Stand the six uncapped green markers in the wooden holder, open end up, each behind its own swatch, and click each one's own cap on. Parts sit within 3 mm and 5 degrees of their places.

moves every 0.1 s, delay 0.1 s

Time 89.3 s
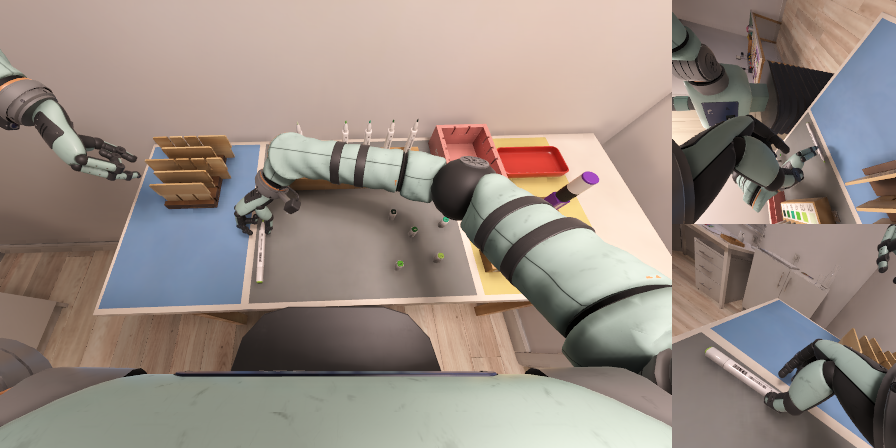C564 R457631307502595470400500492015t513520604i512559605m506537562e547580301 L412587318550583525454501589014t513480604i512441605m506464562e376520263 E500557

R501512499t500504500i500496500
R501506499t500504500
R501502499t500504500i501496500
Rt500504500i501496500
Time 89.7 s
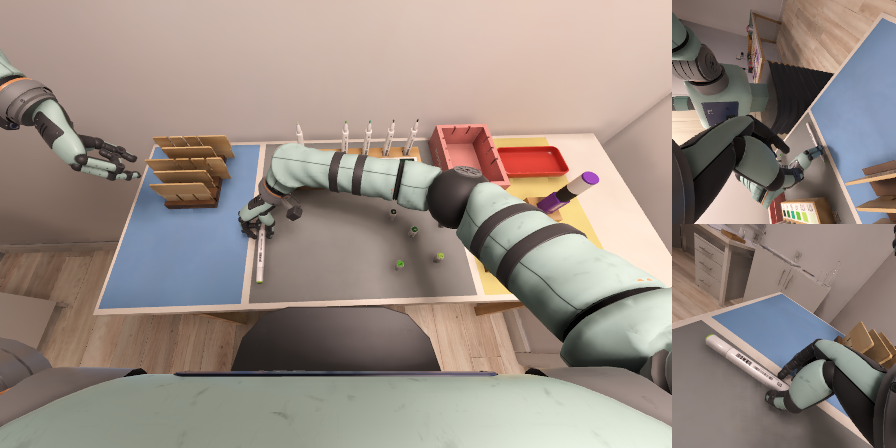C564 R457635307503596471400500492010t513523604i513555605m506537562e546582299 L412587318550583525454501589014t513480604i512441605m506464562e376520263 E500557

Ri500496500
Rt500505500i500496500
Ri500496500
Rt499506499i500496500
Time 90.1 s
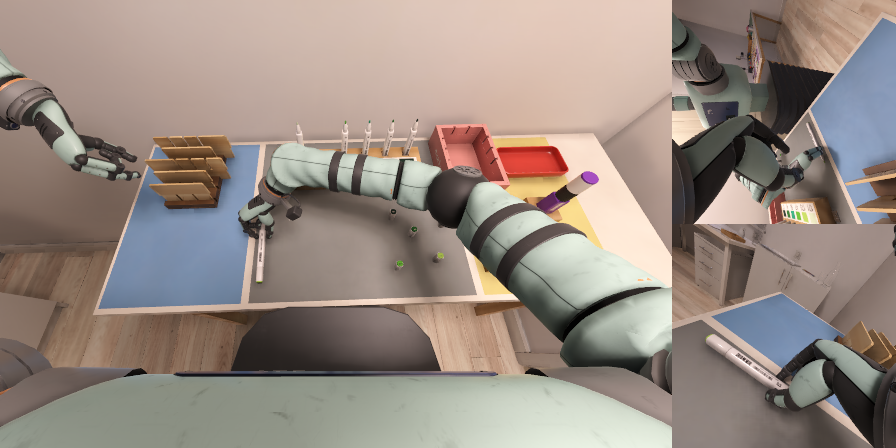C564 R457635307503596471400500492007t513524605i513550605m506537562e546582300 L412587318549583525454501589014t513480604i512441605m506464562e375520263 E500557

R500499498t499507499i500496500
R501494499t499505499i500498500
R501486500t500509497i501493497m500500499
R501476500t501510497i502489496m500500497
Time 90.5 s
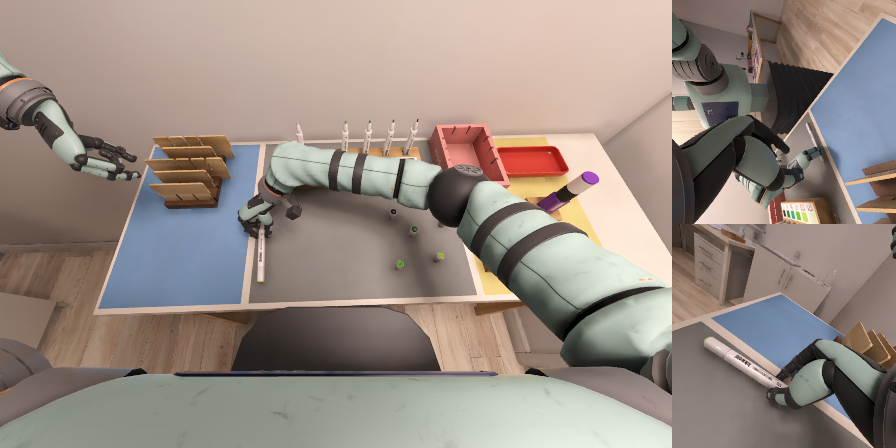C564 R457633307503596471400500492004t512527605i513550606m506537562e547581300 L412587318550583525454501589014t513480604i512441605m506464562e376520263 E500557

R502469499501500501500t501506498i501493497
R503466500505502501500i501494498m500500497
R504466501510503501500t501507498i501493497m500500497
R507469503514504500500t501509497i501492497e514473512
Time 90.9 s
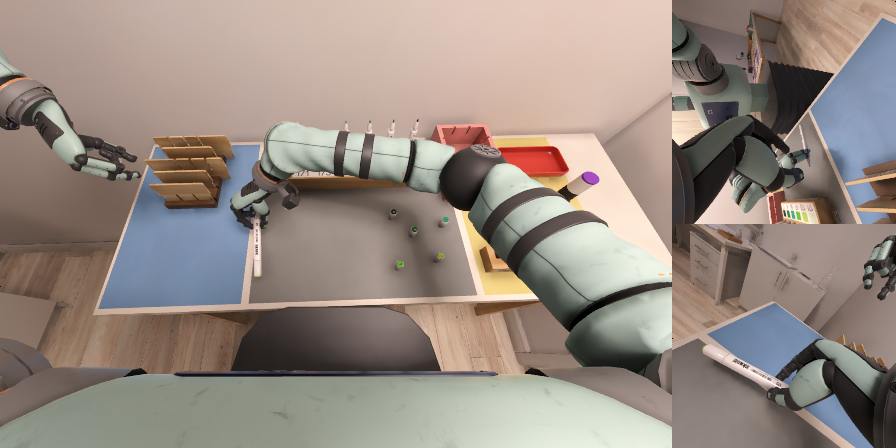C564 R457619308501598479400500494004t513527604i513549605m506537558e551573305 L412587318550583525454501589014t513480604i512441605m506464562e376520263 E500557

R509471505517504500500t502511497i502490497m500500497
R510474508518504500500t502512496i502489496
R511477509518504500500t502513496i502488495m500500498
R512478511518504500500i502487495m500500498
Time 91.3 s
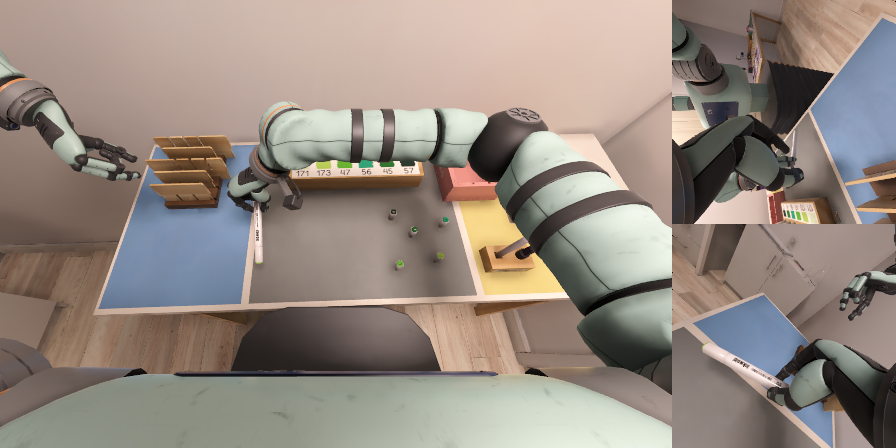C564 R461608312500600506400500501003t513527604i514549605m506537555e558562309 L412587318550583525454501589014t513480604i512441605m506464562e376520263 E500557

R513480513518503500500m500500498
R514481514518503499500
R515482515518503499500t501509498i501491497m500501498
R516483517519502499500t501506499i500495498m500501499
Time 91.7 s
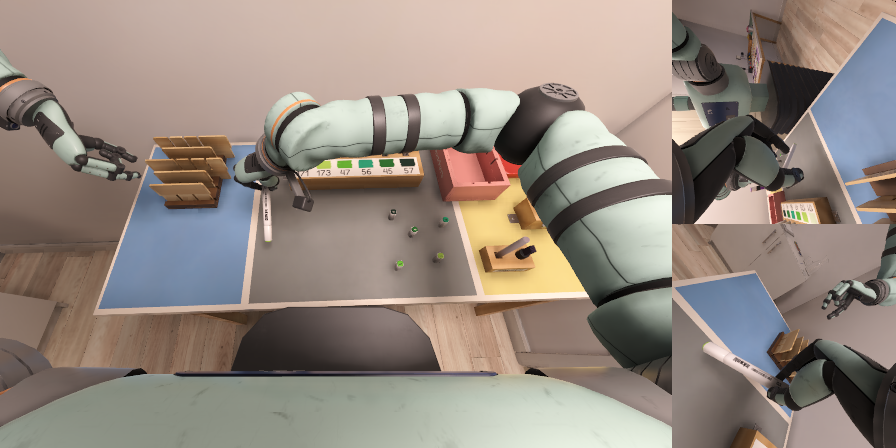C564 R467600320502594533400500506004t513527604i513549605m506537553e563556310 L412587318550583525454501589014t513480604i512441605m506464562e376520263 E500557

R517485518519501498500m499500500
R517486519519501498500m500499501
R518486521519501498500i501494498m500499502
R519487523518500498500
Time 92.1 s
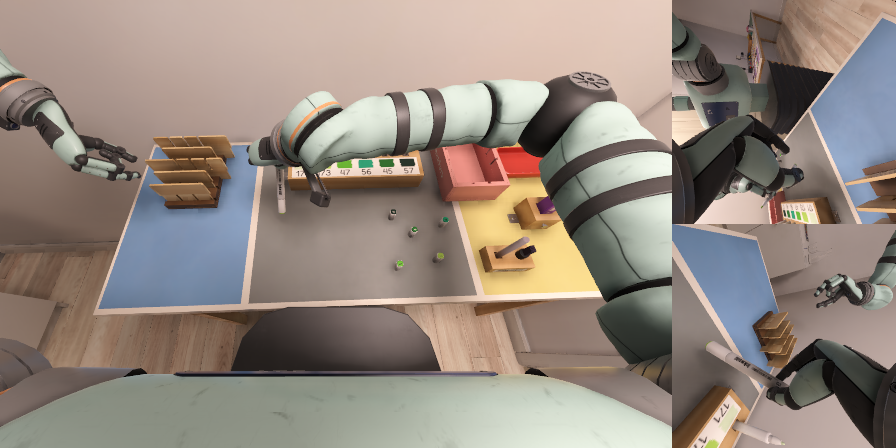C564 R474594330504581558400500507004t513527605i513549605m506537554e569554310 L412587318550583525454501589014t513480604i512441605m506464562e376520263 E500557

R519489523518499498500
R519490523519499498500
R520491524519498499500
R520493525519497499500
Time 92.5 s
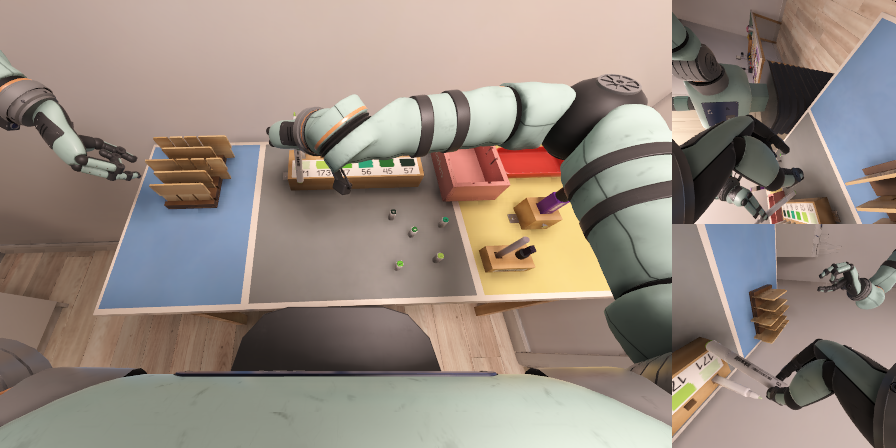C564 R482589342505562579400501505004t513527605i513549605m506537555e577555308 L412587318550583525454501589014t513480604i512441605m506464562e376520263 E500557

R519496525518497499500
R518500524518496499500
R517506522518495499500
R513515516514495499500
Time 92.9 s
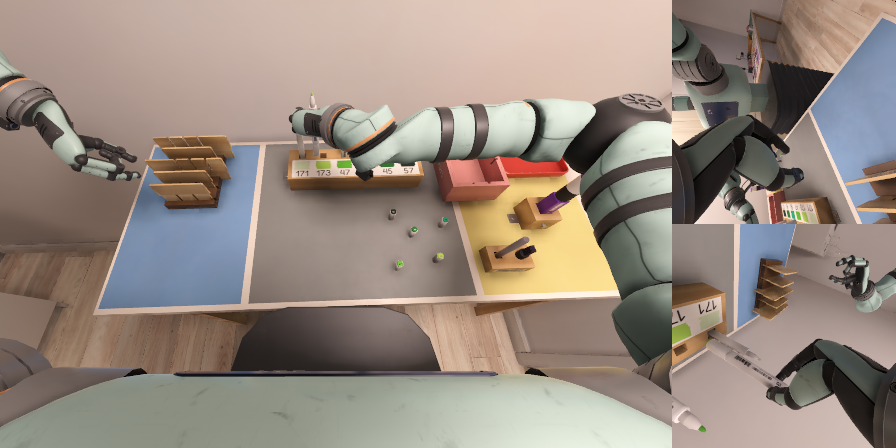C564 R490589353500538592400502499004t513527605i513549605m506537555e585560305 L412587318550583525454501589014t513480604i512441605m506464562e375520263 E500557

R509522509510496500500t501507498i501492498
R505515503t501506498i501494498m500501499
hold
R500499499501500500500m499500500
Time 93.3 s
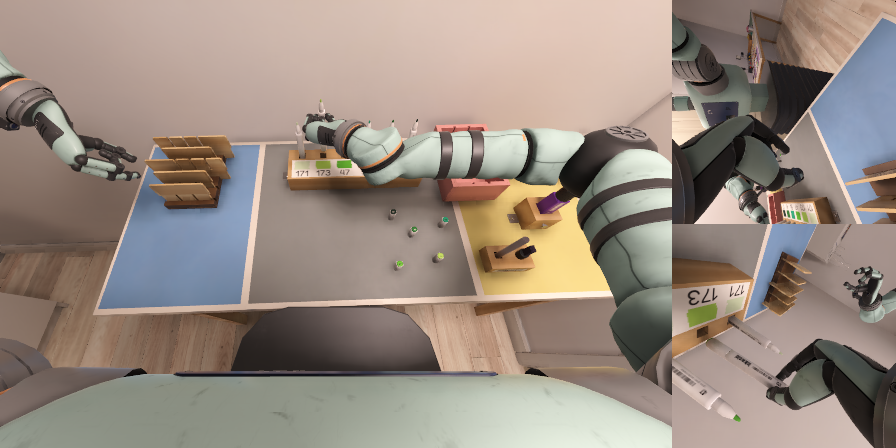C564 R492595356496530595400502496004t514527605i513549605m506538554e587566302 L412587318550583525454501589014t513480604i512441605m506464562e375520263 E500557

Rm500500501
R501498499
hold
hold
R501498499498499500500
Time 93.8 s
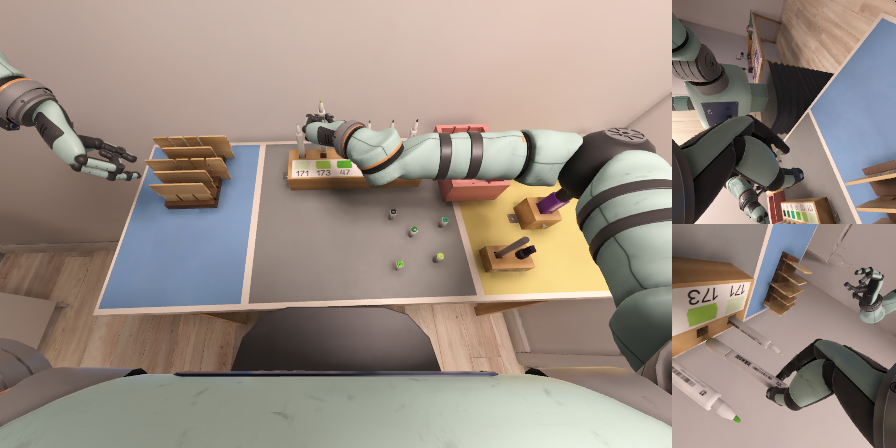C564 R492595356496529596400502496004t514527604i513549605m506538555e587566302 L412587318550583525454501589014t513480604i512441605m506464562e375520263 E500557

R501498499496497500500
R502499500495496500500
R502499500495497499500
R501501499496498499500
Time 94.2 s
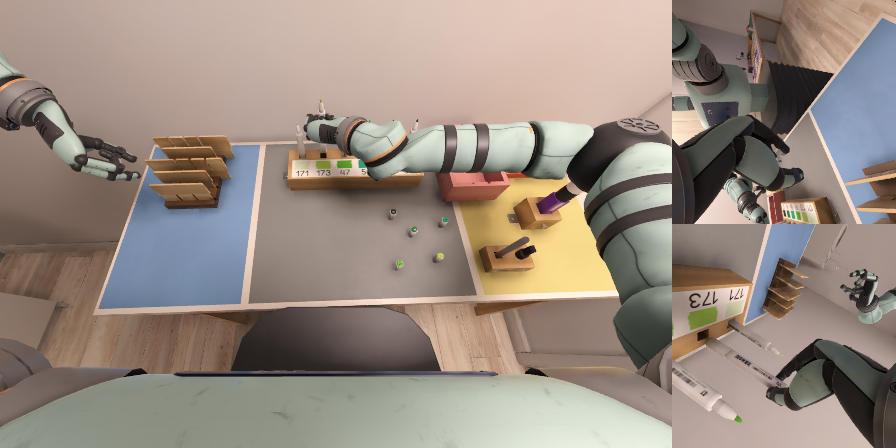C564 R492595356492535593400502491004t514527604i513549605m506538555e588562303 L412587318550583525454501589014t513480604i512441605m506464562e375520263 E500557

R501503499
R501503499
R501504499
R501505499
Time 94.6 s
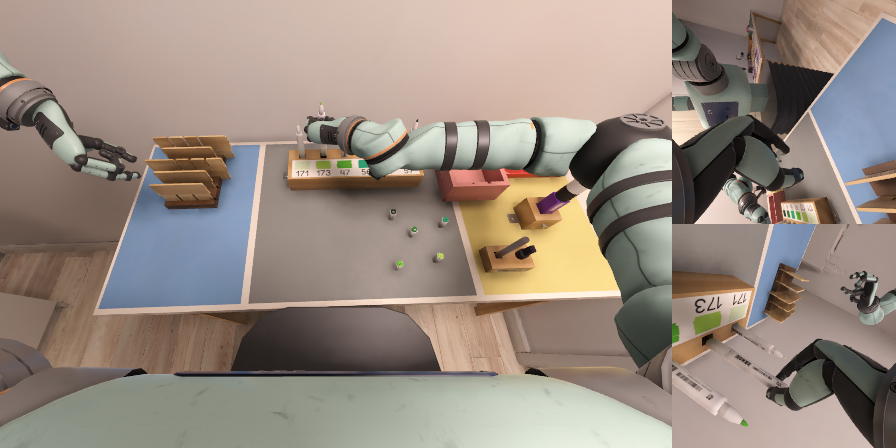C564 R492598356492537592401503490004t514527604i513549605m506538555e588563303 L412587318550583525454501589014t513480604i512441605m506464562e375520263 E500557

R501505499
hold
hold
hold
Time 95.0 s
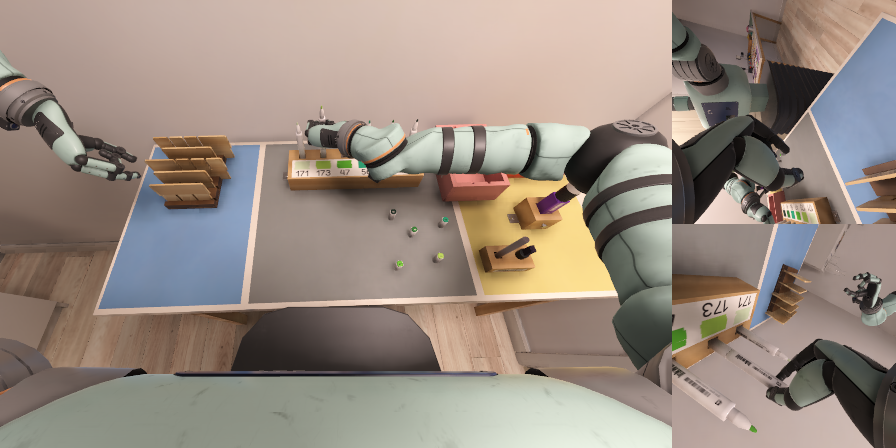C564 R492599356492537592401503490004t514527604i513549605m506538555e588564302 L412587318550583525454501589014t513480604i512441605m506464562e375520263 E500557

hold
R501505498
R501512498
R501516499e498511498
R501517499e497511498
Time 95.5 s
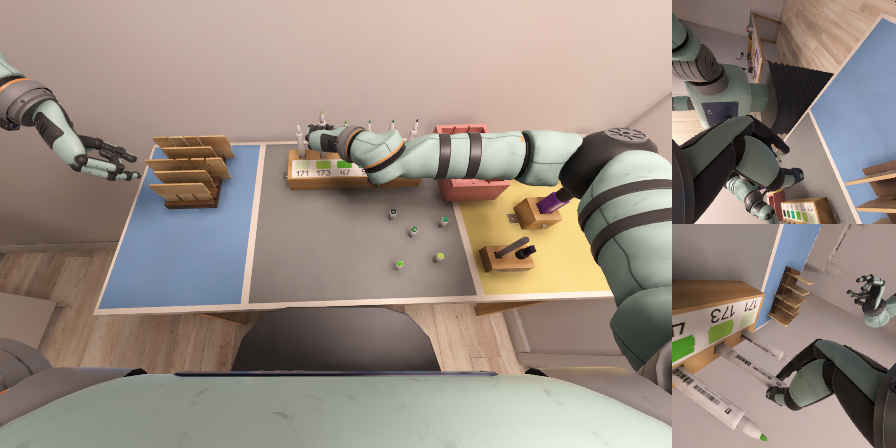C564 R492604356492537592401503490004t514527604i513549605m506538555e587567302 L412587318550583525454501589014t513480604i512441605m506464562e375520263 E500557

R501514499
R501508499
R501503499
hold
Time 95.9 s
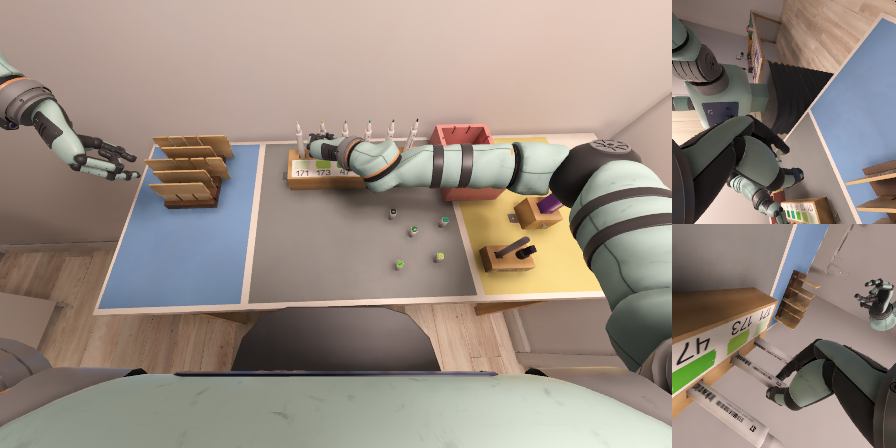C564 R492609356492537592401503490004t514527604i513549605m506538555e587571301 L412587318550583525454501589014t513480604i512441605m506464562e375520263 E500557

hold
R501498499
Rt500504499i501495499
Rt500501500i500498500
R501499499t500499500i500501500
Rt500499500
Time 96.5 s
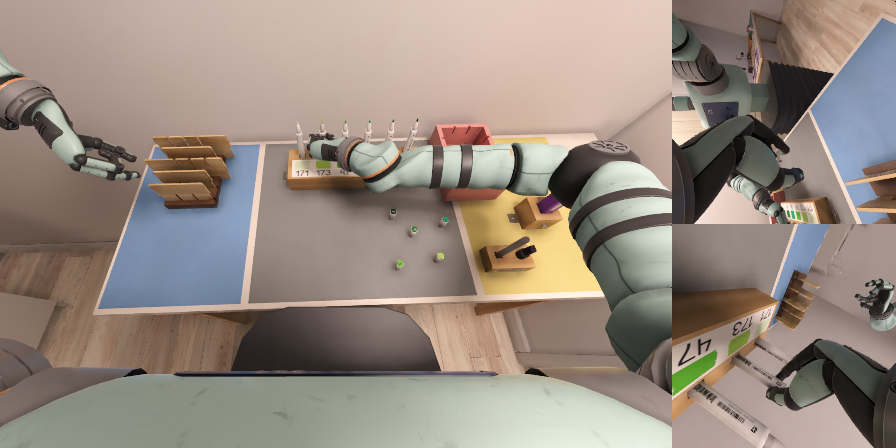C564 R492609356492537592401503490005t514526605i513550605m506538555e587571301 L412587318550583525454501589014t513480604i512441605m506464562e375520263 E500557

R501498499t500498500i500502500
R501497499t500498500i500503500
R501497498t500495500i500506500m500500501
R501495494i500506500m500501503
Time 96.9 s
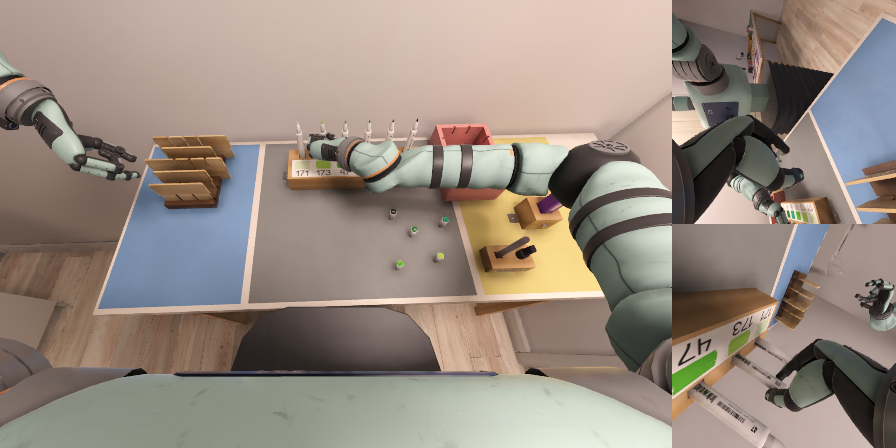C564 R492609356492537592401503490009t514524605i513552605m506538555e587570301 L412587318550583525454501589014t513480604i512441605m506464562e375520263 E500557

R502493488t499497500m500499505
R503490482i499503500m499499506
R503489479
R502492486
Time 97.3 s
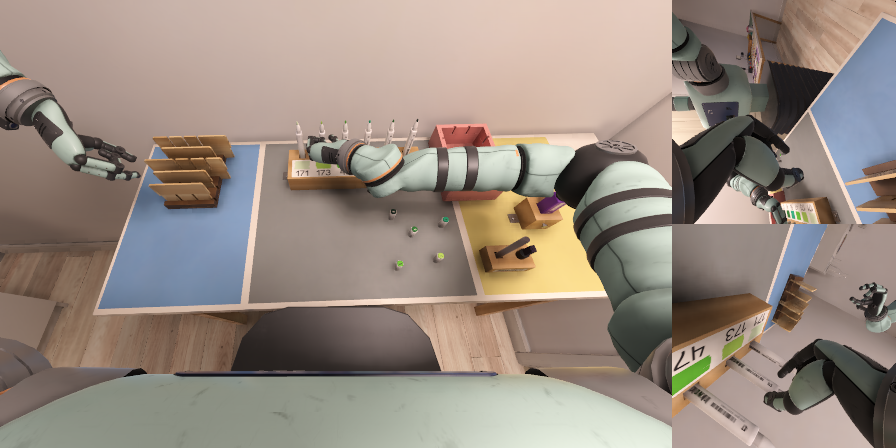C564 R492606350492537592401503490015t513520605i513558605m505537560e589570300 L412587318550583525454501589014t513480604i512441605m506464562e375520263 E500557

Rm500500501
hold
hold
hold
